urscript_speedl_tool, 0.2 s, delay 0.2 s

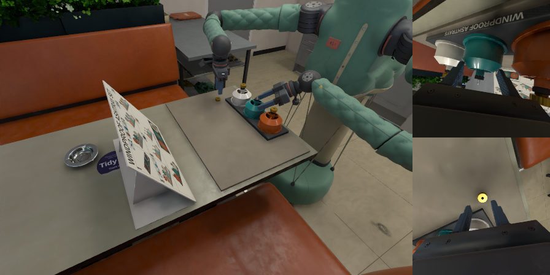R 68 521 924, 1 100 0, -20 0 98, 44. L 249 512 796, -81 56 14, -17 0 -99, 73. Base. Camera 1351, 1 68 74, 100 -1 0

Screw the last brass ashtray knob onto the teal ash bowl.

speedl(in_tool([-0.001, 0.002, 0.003, 0.00, 0.00, 0.00]), a=5) # right
rq_move(154) # right
speedl(in_tool([0.000, 0.000, 0.000, 0.00, 0.00, 0.00]), a=5) # left
rq_move(88) # left
set_base([0.000, 0.000, 0.00])
